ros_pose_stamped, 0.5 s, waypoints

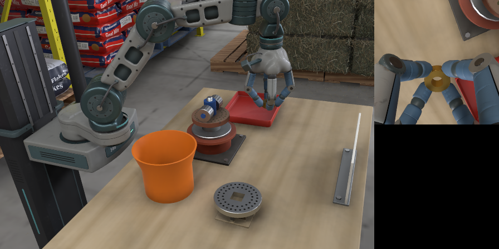R 638 118 135, -1 0 -100, -30 95 0, 26, tips 0 -22 156, 23 0 156, 0 23 156, -22 0 156. Base. Camera 826 -833 605, -37 79 -48, 92 38 -8
pose: {position: {x: 0.6380, y: 0.1177, z: 0.1347}, orientation: {x: 0.154, y: -0.988, z: -0.001, w: 0.003}}
gripper: {position: 0.0259}
thumb: {thumb_x: 0.0000, thumb_y: -0.0216, thumb_z: 0.1564}
index: {index_x: 0.0231, index_y: 0.0000, index_z: 0.1563}
middle: {middle_x: 0.0000, middle_y: 0.0233, middle_z: 0.1562}
ring: {ring_x: -0.0218, ring_y: 0.0000, ring_z: 0.1565}
base: {forward: 0.0000, left: 0.0000, turn_left: 0.000}

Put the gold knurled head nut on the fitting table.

pose: {position: {x: 0.6589, y: 0.1273, z: 0.0332}, orientation: {x: -0.280, y: -0.960, z: -0.001, w: 0.001}}
gripper: {position: 0.0113}
thumb: {thumb_x: 0.0000, thumb_y: 0.0055, thumb_z: 0.1404}
index: {index_x: -0.0159, index_y: -0.0010, index_z: 0.1283}
middle: {middle_x: -0.0010, middle_y: -0.0157, middle_z: 0.1282}
ring: {ring_x: 0.0181, ring_y: -0.0010, ring_z: 0.1266}
base: {forward: 0.0002, left: 0.0000, turn_left: 0.000}
